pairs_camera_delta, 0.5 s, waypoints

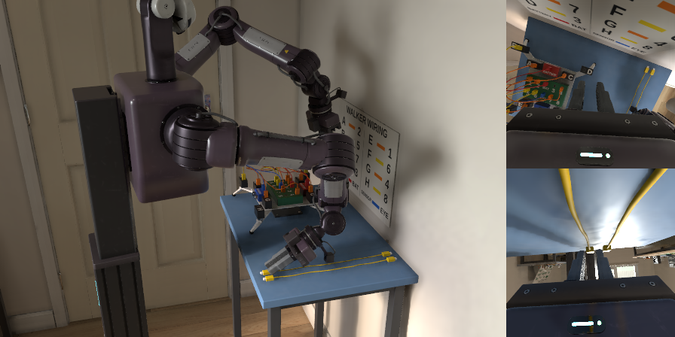R 50 272 1344, -81 59 3, 24 37 -90, 19. L 234 -66 1508, 25 84 48, 46 33 -82, 19. Base. Camera 789, -2 -92 -38

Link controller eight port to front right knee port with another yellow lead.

R: position x=+0 y=+4 z=+2 rotation rx=+0.0 ry=+0.5 rz=+0.2 grip=-19 | L: position x=+0 y=+0 z=+0 | base forward=+0 left=+0 turn_left=+0.0
